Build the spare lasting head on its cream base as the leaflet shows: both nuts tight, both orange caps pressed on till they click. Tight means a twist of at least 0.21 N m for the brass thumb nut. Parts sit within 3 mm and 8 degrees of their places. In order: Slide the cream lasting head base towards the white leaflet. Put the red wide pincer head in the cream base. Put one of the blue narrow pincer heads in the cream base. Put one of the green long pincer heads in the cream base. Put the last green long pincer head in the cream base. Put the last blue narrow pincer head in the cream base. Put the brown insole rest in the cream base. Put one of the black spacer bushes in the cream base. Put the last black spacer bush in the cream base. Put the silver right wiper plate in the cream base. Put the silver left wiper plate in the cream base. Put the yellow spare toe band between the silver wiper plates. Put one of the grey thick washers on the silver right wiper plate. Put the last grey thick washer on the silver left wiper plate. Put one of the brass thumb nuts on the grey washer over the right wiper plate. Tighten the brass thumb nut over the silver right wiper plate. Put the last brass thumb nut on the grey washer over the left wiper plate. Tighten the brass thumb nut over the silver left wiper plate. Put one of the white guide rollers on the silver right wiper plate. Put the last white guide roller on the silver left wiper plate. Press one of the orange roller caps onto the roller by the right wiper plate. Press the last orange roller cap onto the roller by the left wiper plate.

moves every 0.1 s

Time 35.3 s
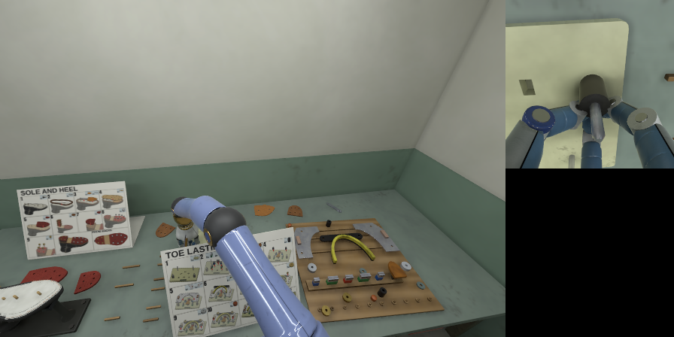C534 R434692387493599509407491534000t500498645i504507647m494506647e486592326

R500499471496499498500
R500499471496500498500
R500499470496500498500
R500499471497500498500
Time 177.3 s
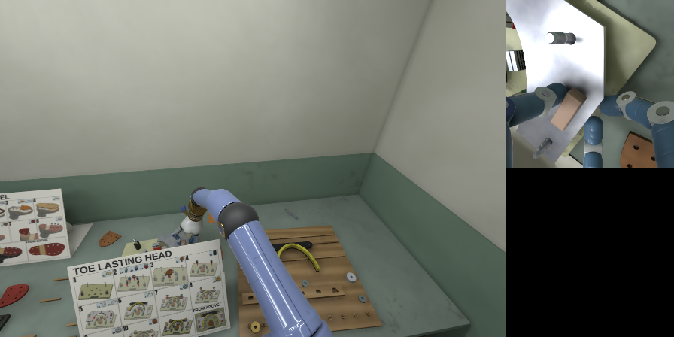C533 R432686388466594489592535519038t500466646i519514645m481515645e493593333

Rt500490501i522508502m480508502
Rt500497500i508502500m492502500
Ri500498500m499499500
R500495499t500501500
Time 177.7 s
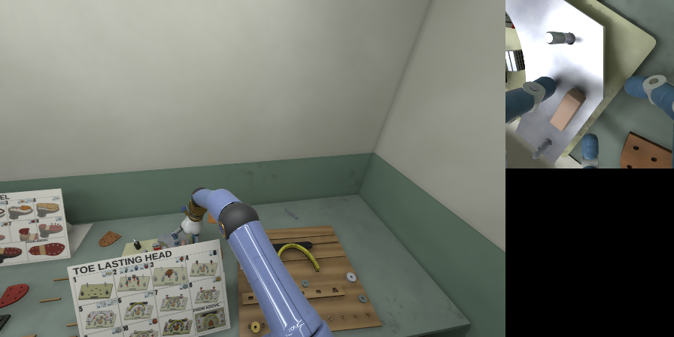C533 R432687387466593488592535519071t500457647i538522647m463522647e493593333

R500486499
R504480500501494500500t500498500i502501500m498501500
R511479501501484499500
R517484500500473499500i502501500
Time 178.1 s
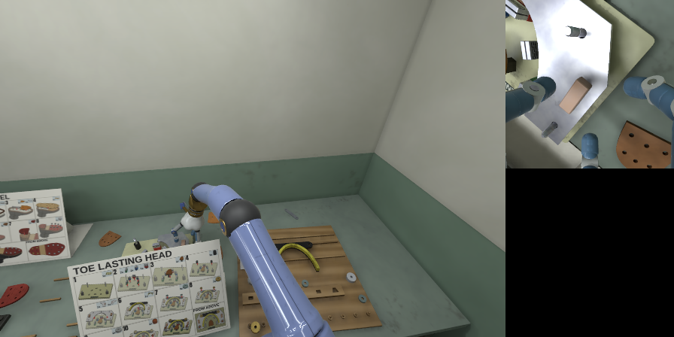C533 R434680387468594486590535528072t500456647i538522647m462522647e495590332

R521490499500466499500
R523495499501463500500
R524497499501461500500
R524499499501461499500
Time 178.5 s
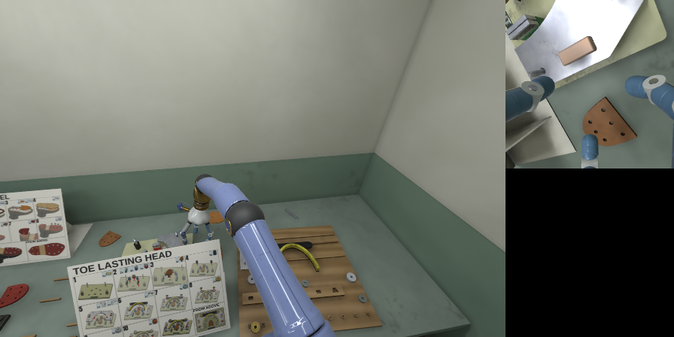C533 R444677387479594474565533569073t500455647i539522647m461523647e497596336

R524500499501461499500
R523500499501462500500
R524500498501461500500
R524500498501462500500
